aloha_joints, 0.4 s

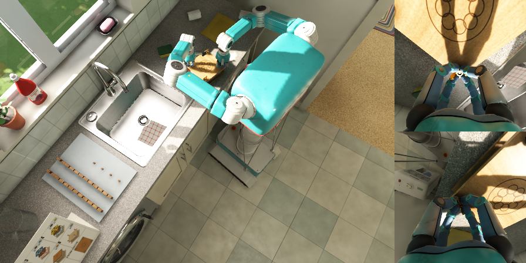R joints 66 24 -66 108 70 -98 99, 353 -37 84, 1 1 -100, 99 -13 0, 8, tips 0 -10 123, 10 0 122, 0 12 123, -10 0 122. L joints 93 31 -98 80 -79 65 -123, 502 85 84, 2 -4 -100, -99 10 -2, 9, tips 0 10 123, 12 0 124, 0 -12 123, -10 0 122. Torso joints 553. Base. Camera -202 727 1438, 26 -24 -93, -73 -68 -3
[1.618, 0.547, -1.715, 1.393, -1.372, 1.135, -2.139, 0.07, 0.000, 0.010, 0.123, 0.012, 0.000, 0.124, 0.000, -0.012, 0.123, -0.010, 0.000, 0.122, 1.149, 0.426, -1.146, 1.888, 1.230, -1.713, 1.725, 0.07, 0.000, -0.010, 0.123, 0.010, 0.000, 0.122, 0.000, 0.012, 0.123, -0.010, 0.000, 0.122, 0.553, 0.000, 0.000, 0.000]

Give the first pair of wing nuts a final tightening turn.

[1.617, 0.549, -1.714, 1.394, -1.372, 1.137, -2.139, 0.00, 0.000, -0.013, 0.107, -0.020, 0.000, 0.099, 0.000, 0.018, 0.101, 0.018, 0.001, 0.101, 1.149, 0.424, -1.144, 1.888, 1.230, -1.715, 1.726, 0.00, 0.000, 0.012, 0.108, -0.018, 0.001, 0.100, 0.000, -0.016, 0.103, 0.018, 0.000, 0.100, 0.553, 0.000, 0.000, 0.000]
